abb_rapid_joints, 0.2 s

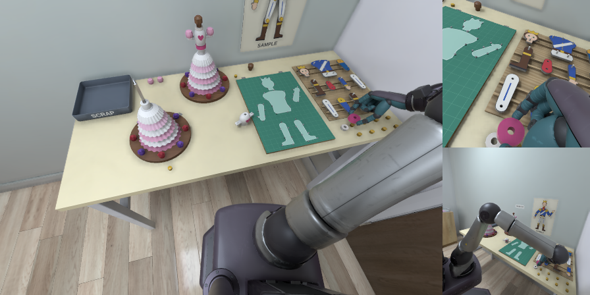R joints 55 35 1 79 43 76 -75, 450 -308 53, -9 38 -92, 97 23 0, 20, tips 15 21 125, 15 69 125, 7 44 68, -10 40 61, -21 40 55. Torso joints 437. Base. Camera 9 154 547, 52 2 -86, 3 -100 0
MoveAbsJ [55.4,35.0,1.1,78.6,43.4,76.2,-74.7], vmax, fine, tool0;
g_MoveTo 20.2;
Set_thumb [15.2,21.2,124.5];
Set_index [14.7,69.3,125.5];
Set_middle [6.6,43.5,68.0];
Set_ring [-9.9,40.2,60.7];
Set_little [-21.3,39.7,54.7];
Set_torso [436.8];
Set_base [0.0,0.0,0.0];

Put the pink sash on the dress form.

MoveAbsJ [51.4,27.3,2.9,85.8,43.3,74.4,-72.0], vmax, fine, tool0;
g_MoveTo 5.0;
Set_thumb [15.8,24.8,124.1];
Set_index [15.1,65.5,124.9];
Set_middle [6.6,43.5,68.1];
Set_ring [-10.0,40.3,60.5];
Set_little [-20.9,39.8,54.8];
Set_base [0.0,0.1,0.0];
